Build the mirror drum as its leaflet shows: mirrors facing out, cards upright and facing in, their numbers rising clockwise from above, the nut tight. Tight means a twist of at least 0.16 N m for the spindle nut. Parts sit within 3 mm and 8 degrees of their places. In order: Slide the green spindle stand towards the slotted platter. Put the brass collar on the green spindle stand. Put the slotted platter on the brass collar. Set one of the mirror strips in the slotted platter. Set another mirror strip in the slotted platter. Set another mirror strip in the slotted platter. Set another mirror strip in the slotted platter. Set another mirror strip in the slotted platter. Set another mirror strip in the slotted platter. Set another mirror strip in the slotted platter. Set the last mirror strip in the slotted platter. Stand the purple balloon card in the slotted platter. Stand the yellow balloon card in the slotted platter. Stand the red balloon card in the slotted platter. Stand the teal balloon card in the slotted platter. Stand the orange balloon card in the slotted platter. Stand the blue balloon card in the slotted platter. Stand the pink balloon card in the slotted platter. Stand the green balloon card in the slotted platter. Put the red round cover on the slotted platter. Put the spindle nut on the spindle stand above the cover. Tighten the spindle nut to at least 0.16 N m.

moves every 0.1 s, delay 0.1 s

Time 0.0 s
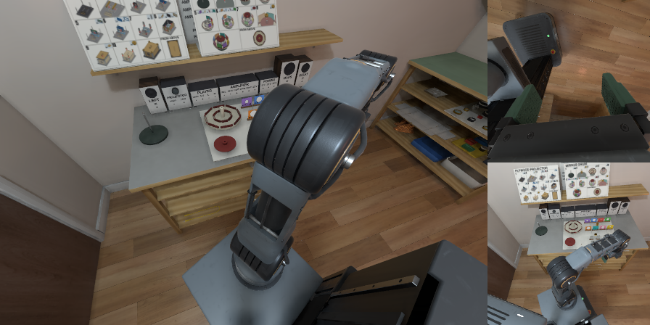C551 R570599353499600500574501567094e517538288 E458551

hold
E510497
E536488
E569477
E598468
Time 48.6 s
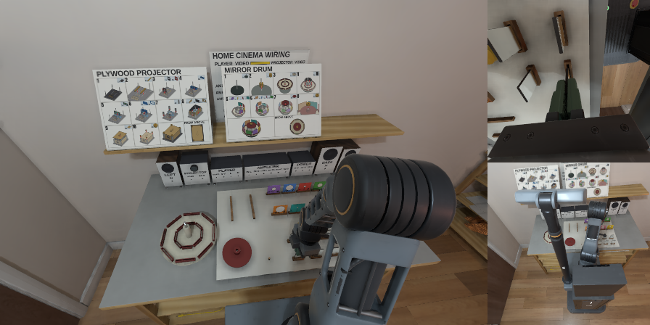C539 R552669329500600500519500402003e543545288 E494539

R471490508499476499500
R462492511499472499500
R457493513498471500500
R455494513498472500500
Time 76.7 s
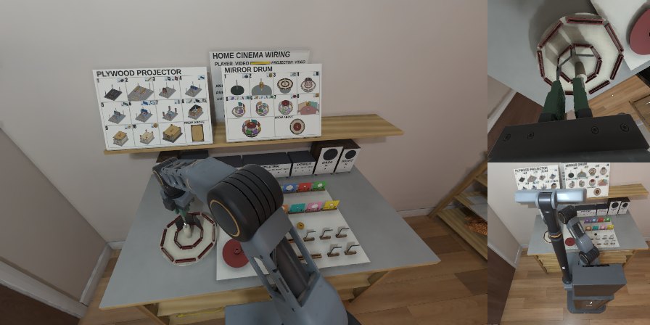C539 R449643354500600500594501465019e506557297 E494539

R556504498500471499500
R559509497500471499500
R559511497500471499500
R559512497499471499500
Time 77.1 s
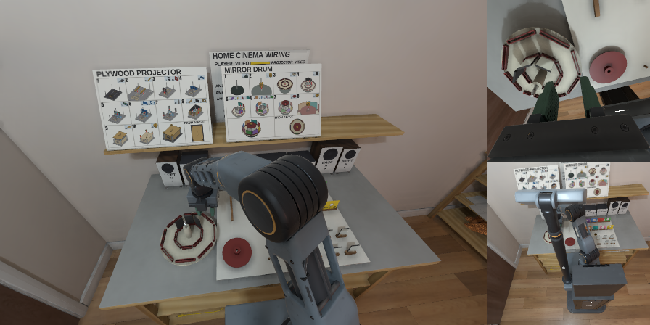C539 R473645352499600501600500508036e518550293 E494539

R559512498499471499500
R560512498500471499500
R560513497500471499500
R560513497500471499500
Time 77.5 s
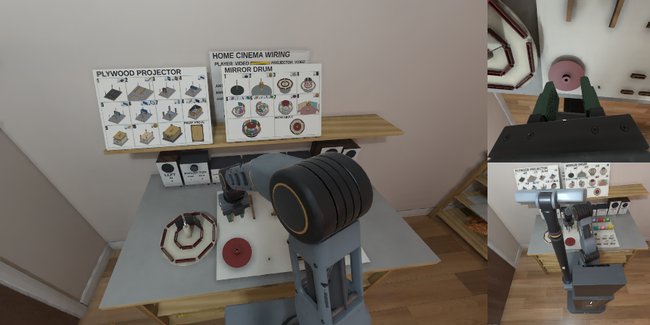C539 R499650351499600500587500549036e528547290 E494539

R559512498500471499500
R559512498500472499500
R560512498500471499500
R560512497500471499500
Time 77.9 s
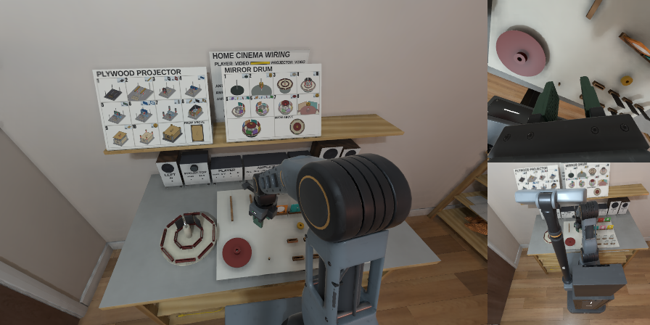C539 R524655350499600500559501581036e536546290 E494539

R560512497500471499500
R559513498500472499500
R558513498500472499500
R552512498500475499500
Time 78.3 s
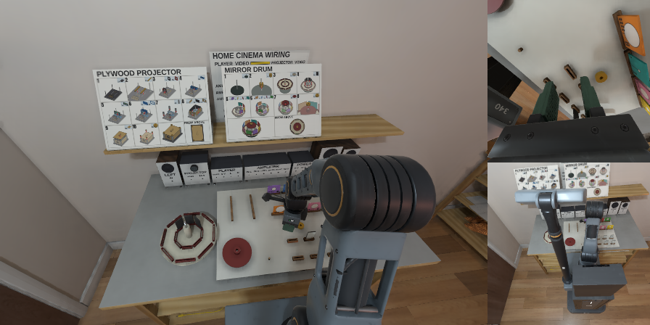C539 R546659349499600500525500597036e542547292 E494539

R544512498500479499500
R532513499500484499500
R520514500500490499500
R510511501500496499500
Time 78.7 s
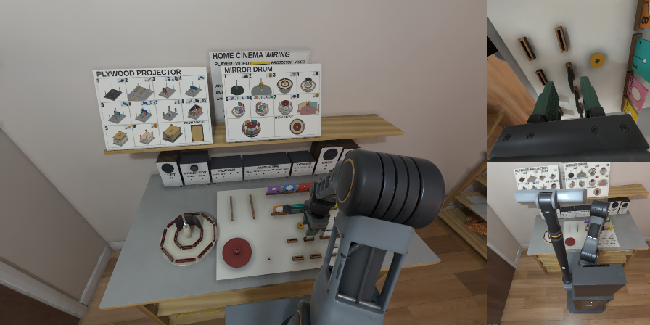C539 R565664348499600500493500600036e549549296 E494539

R504505501
R501501500
hold
hold
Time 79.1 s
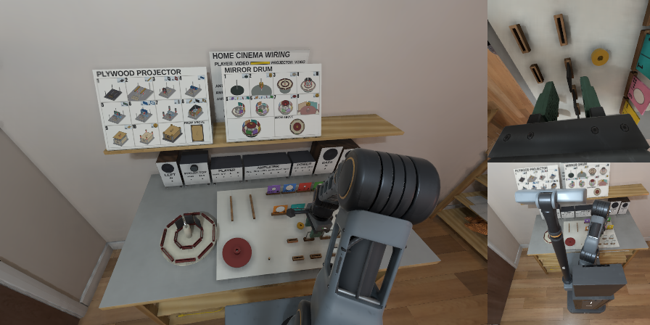C539 R567667348500600500490500599036e551551298 E494539

R500505500500500500482
R500510500
R501515501
R501517501
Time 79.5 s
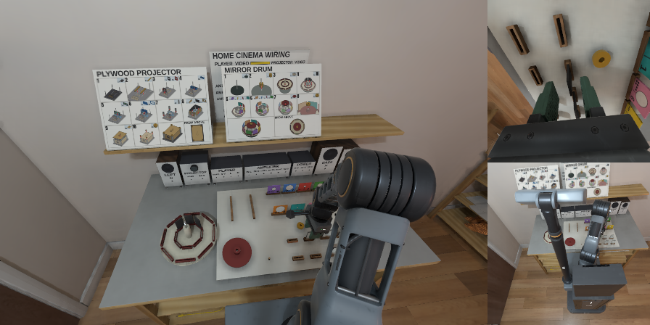C539 R567671348500600500490500599036e552552301 E494539

R501515501
R501511500
R501506500
R500502500
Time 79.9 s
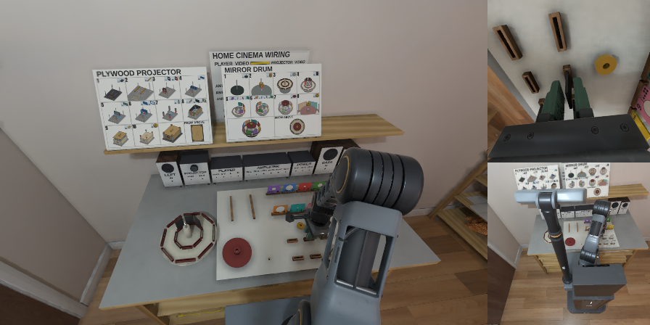C539 R568676348500600500490500599018e553554304 E494539

hold
R500500500500500500482
hold
hold
hold
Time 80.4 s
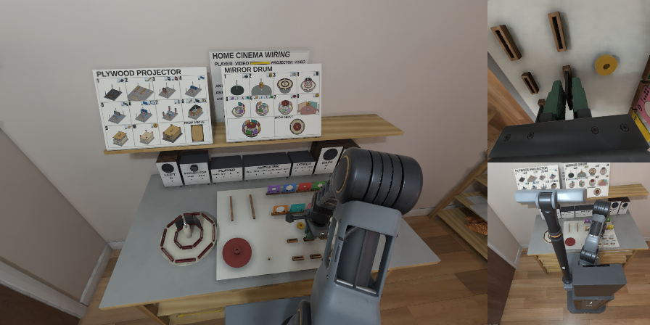C539 R568676348500600500490500599006e553555305 E494539

hold
hold
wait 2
R500493500
R500486500
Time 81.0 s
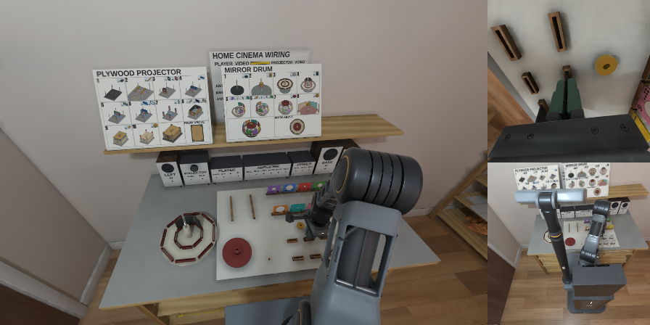C539 R568676348500600500490500599003e553555305 E494539

R498483500501503500500
R495484500501507500500
R484484499501511500500
R470483499501515500500
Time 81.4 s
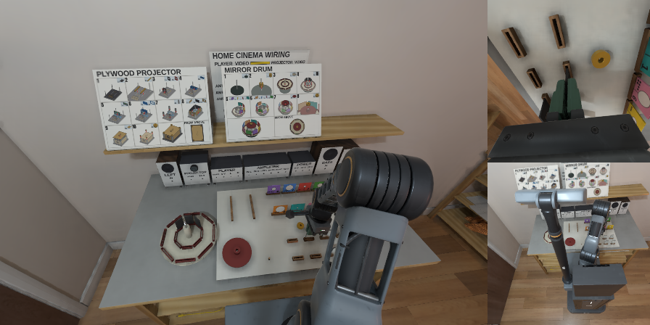C539 R566669348500600501497499600003e550550298 E494539

R456483499501517501500
R447483498502518501500
R443483498502518502500
R442483498501518502500
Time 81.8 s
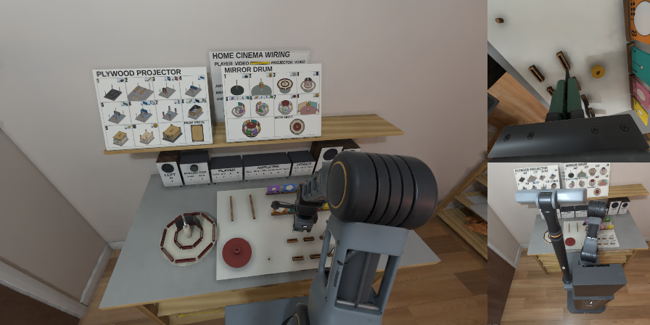C539 R547662348501600503522496597003e541546290 E494539

R441484499501519502500
R442484499502519502500
R442483498502518502500
R441483498502518503500
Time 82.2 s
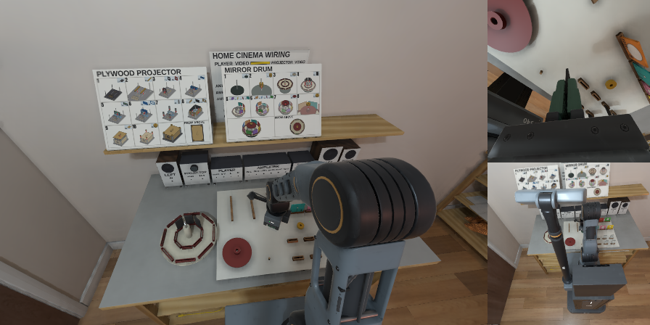C539 R522655347500600506548495587003e534545284 E494539

R441483498501519503500
R442483499501519503500
R441483499501518502500
R441484498501518502500
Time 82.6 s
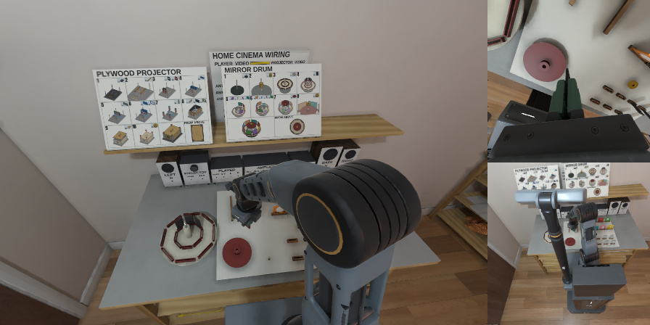C539 R497647346500600508570494571003e528545283 E494539

R441483498502518503500
R441483499502518503500
R441484499501519503500
R441486499501519503500
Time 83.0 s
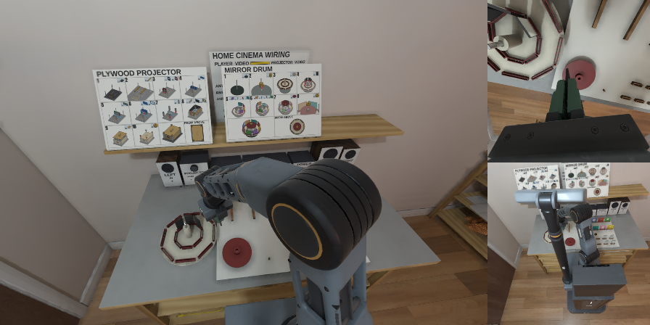C539 R472640345500599511587495549003e519547285 E494539

R440491499501519504500
R441499499502518503500
R446513499502516503500
R454526499501514503500
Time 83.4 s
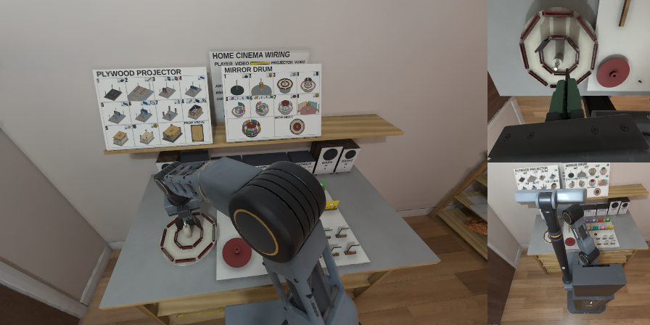C539 R447638345500599513597497523003e506554290 E494539

R469536500501510503500
R482541500501506502500
R491535500
R496524501
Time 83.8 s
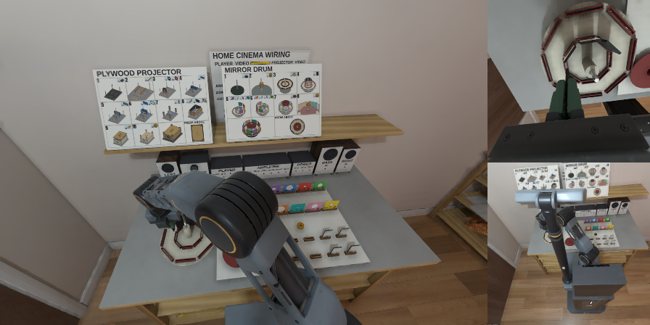C539 R436651344499599514599500511003e497561293 E494539

R500511501
hold
hold
R500500500
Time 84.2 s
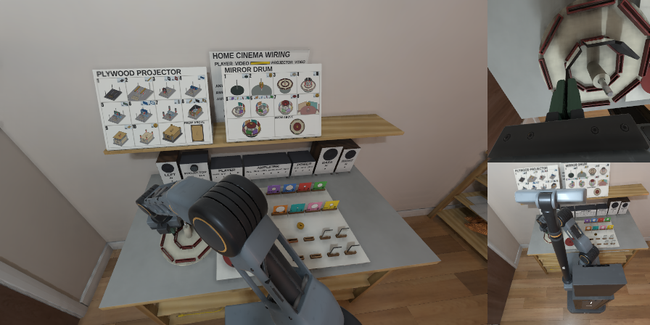C539 R435657344498599514599500510003e495563295 E494539

R500501500
R499507500
R499512500500501500500
R499511500
R500506499
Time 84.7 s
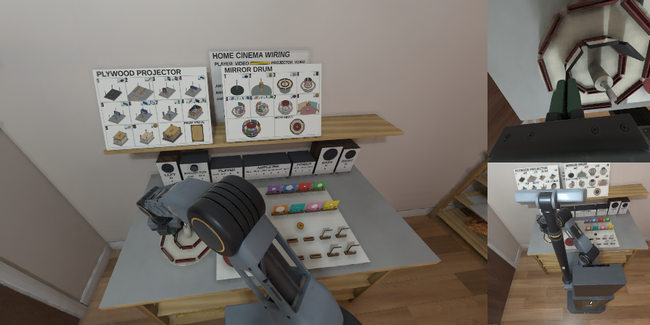C539 R435660344499599514600500510003e494565296 E494539

R500504499
R500504500
R500504500498500500500
R500502499497500500500
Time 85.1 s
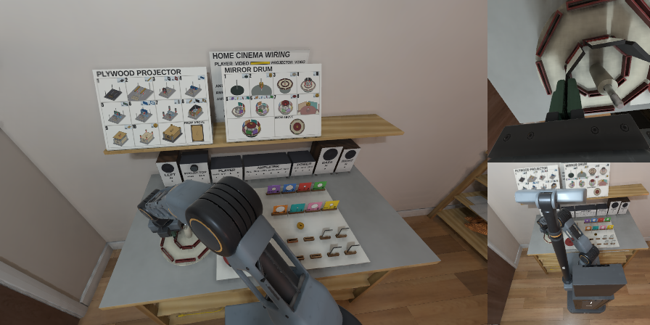C539 R435662344499599514600500510003e493565296 E494539

R500502501495500499500
R500503502492500499500
R500504503492500499500
R500503503493500500500
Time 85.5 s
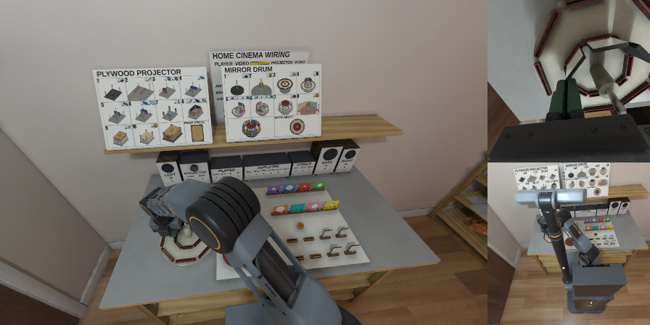C539 R435664344500600505600500509003e492568299 E494539

R500503502
hold
R500501500
hold
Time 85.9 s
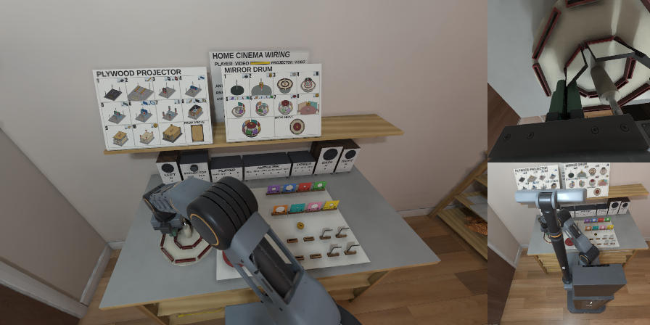C539 R434664345500600500600500509003e492570301 E494539

hold
R500501500500500499515
R500501500500500499513
hold
hold
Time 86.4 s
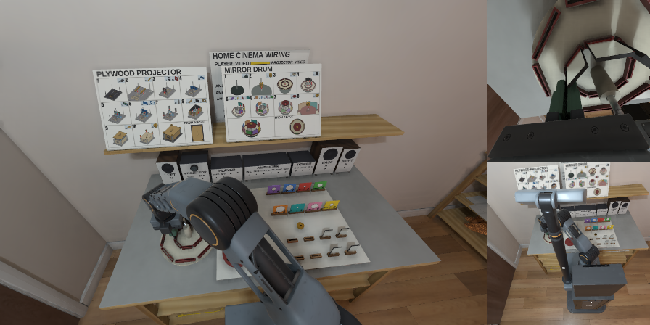C539 R434665345500600500600500509006e491570301 E494539

hold
hold
R500495500
R500487500
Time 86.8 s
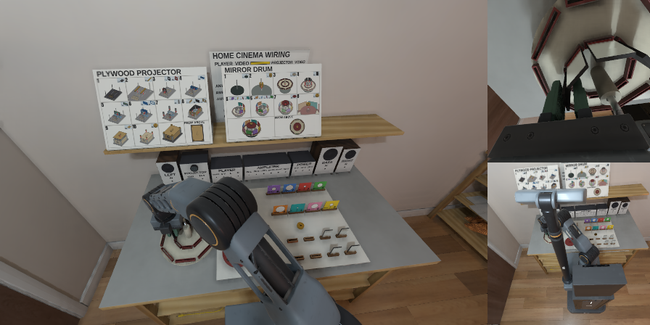C539 R435664345501600500600499509016e492570300 E494539

R502475500500498501500
R505463500500495500500
R515459499500491500520
R529462497500487500500
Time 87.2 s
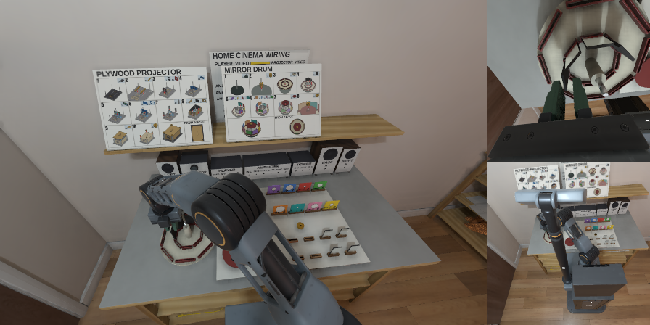C539 R436652345500600500599500515016e495565298 E494539

R544472496500484500500
R554484496500482499500
R560496495499482499500
R562504495499482499500
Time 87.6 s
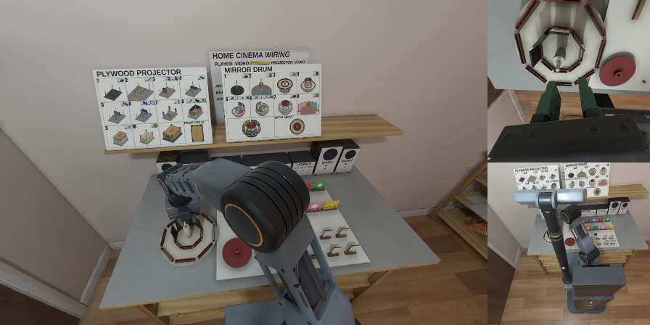C539 R455642343500600501592500538035e508554292 E494539

R561508495500482499500
R561511495500483499500
R561511495500483499500
R562511495500483499500
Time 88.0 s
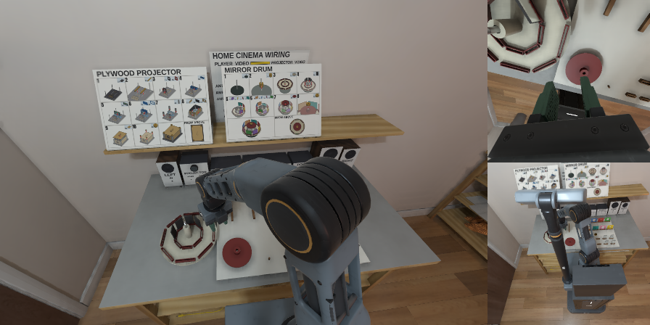C539 R485646341500600500577500563036e524546285 E494539

R561511495500483499500
R561511495500483499500
R561511495500483499500
R561511495500483499500
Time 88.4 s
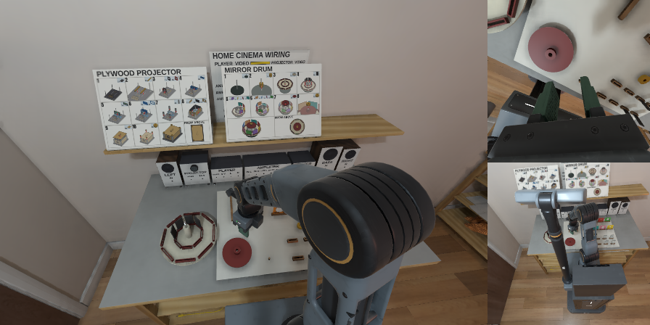C539 R511651339499600500559500581036e533543280 E494539

R561511495500483499500
R562511495500483499500
R561511495500483499500
R561511495500483499500
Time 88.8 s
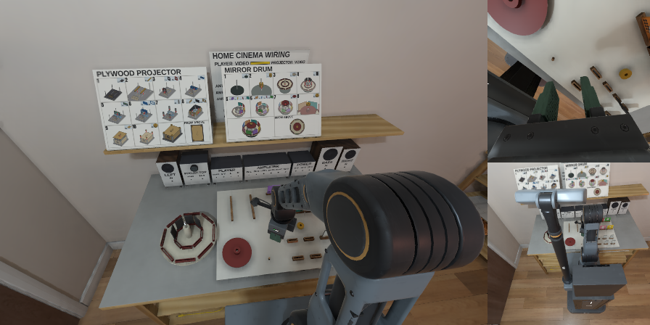C539 R537655337499600500537500593036e539543279 E494539

R561511496500483499500
R562511495500483498500
R562511495500483498500
R561511495500483499500
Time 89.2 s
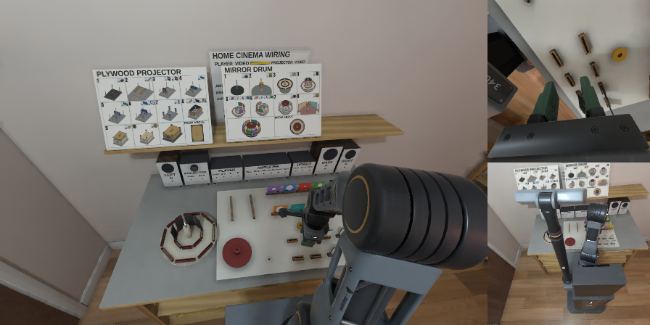C539 R559659335499600500516500599036e543544281 E494539

R558512496500484499500
R551513496500486499500
R539513497499490499500
R524514498499494499500
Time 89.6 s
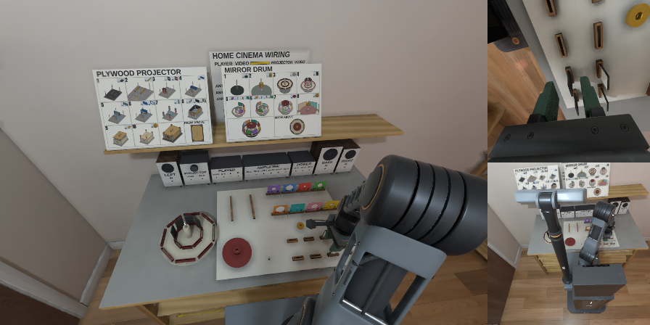C539 R583665333499600500492500600036e555548289 E494539

R512511499500497499500
R504506500
hold
R500500500500500499500
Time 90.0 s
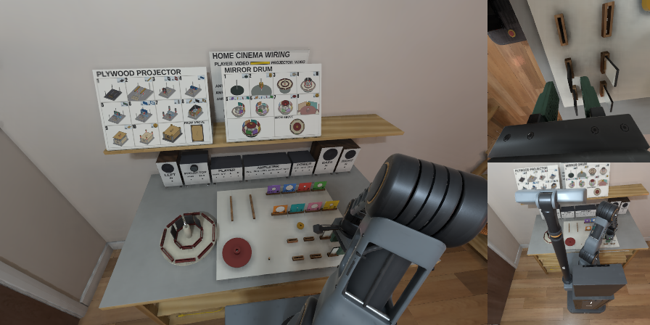C539 R586668333499600500490500599036e558549291 E494539

hold
hold
R501509501500500500482
R501517501
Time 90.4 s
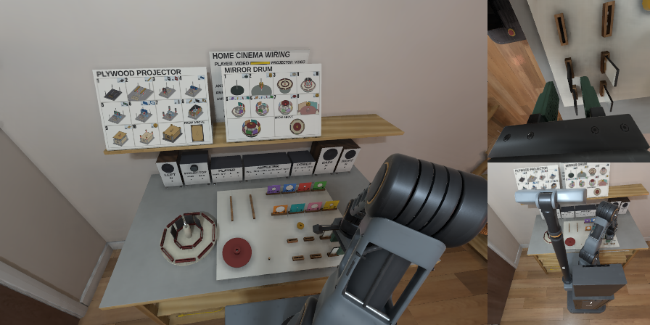C539 R587669333500600500490500599036e559550292 E494539

R501520502
R501518501
R501511500
R501504500
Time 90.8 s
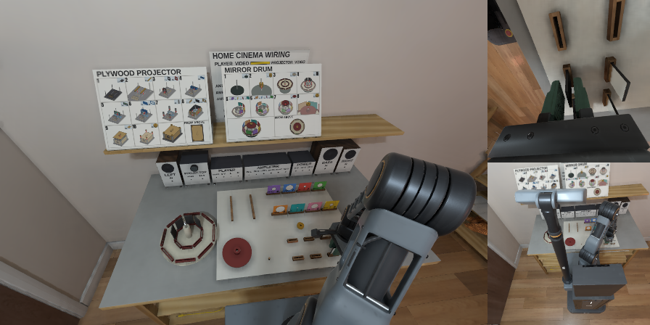C539 R587676333500600500490500599018e562553296 E494539

R500500500
R500500500500500500482
hold
hold
hold
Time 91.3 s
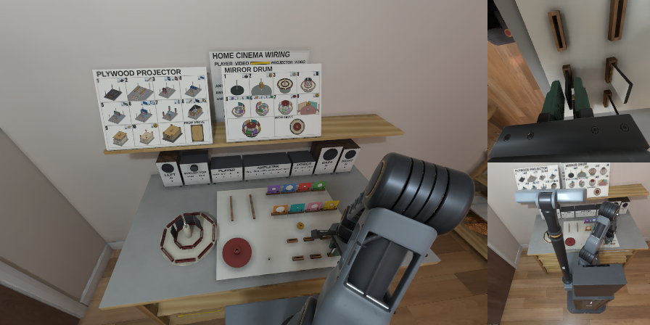C539 R587676333500600500490500599018e562553297 E494539

hold
hold
hold
hold
R500493500
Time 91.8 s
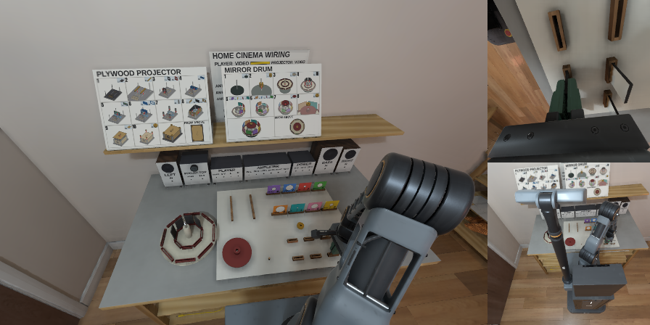C539 R587676333500600500490500599003e562553297 E494539

R499485500
R495482500500502500500
R489482500500505501500
R473485501501507502500
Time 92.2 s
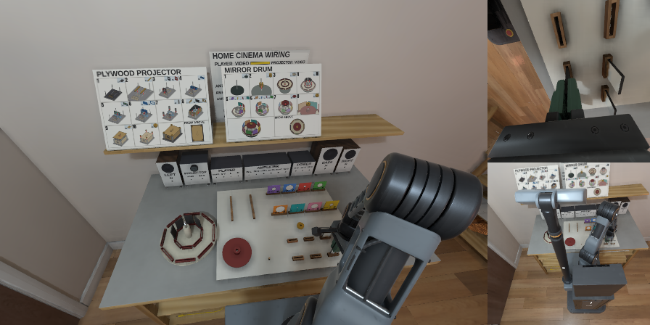C539 R586671333500600500491500600003e560551294 E494539

R457489501501508502500
R445492502501509501500
R440494502501509502500
R437494501501509502500
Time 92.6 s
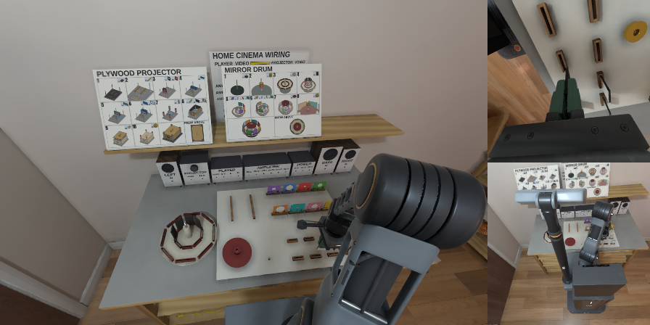C539 R567666334499600502504498600003e548546287 E494539

R437494501501509503500
R437494502501509503500
R437494502501509503500
R436494502501509503500
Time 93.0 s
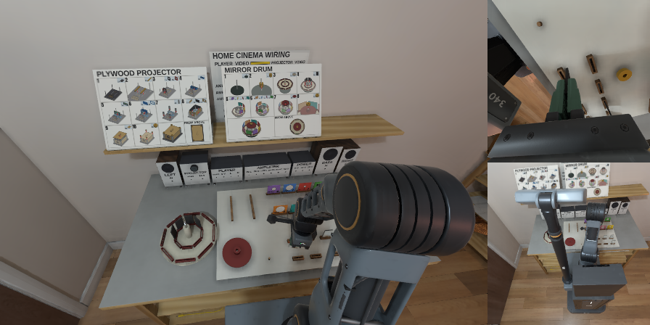C539 R540663334497600503518497598003e539544283 E494539

R437494501501509503500
R437494502500509503500
R436494502500509503500
R436494502500509503500
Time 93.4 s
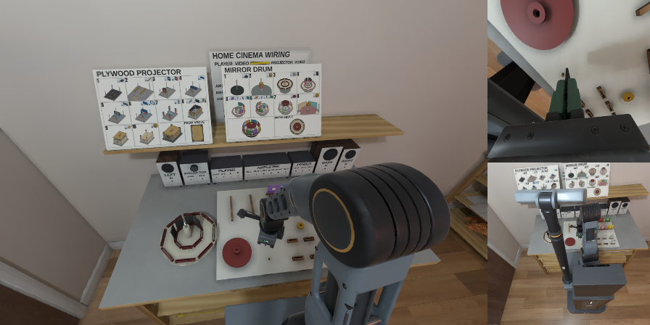C539 R513660335495600505531497595003e532544283 E494539

R437494501501509503500
R436494501501509503500
R437494502500509503500
R437494502500509503500
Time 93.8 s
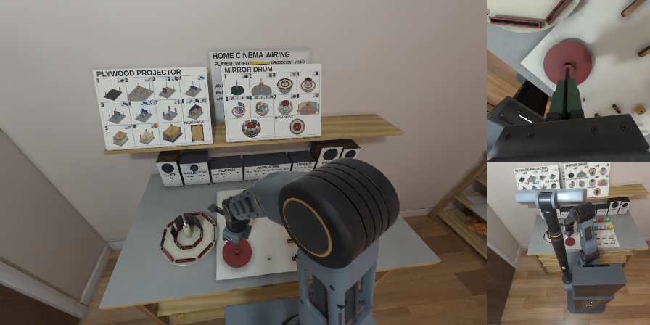C539 R487658335493600507543497590003e522546285 E494539

R436494502500509503500
R436494502500509503500
R437494502500509503500
R442496501500508503500
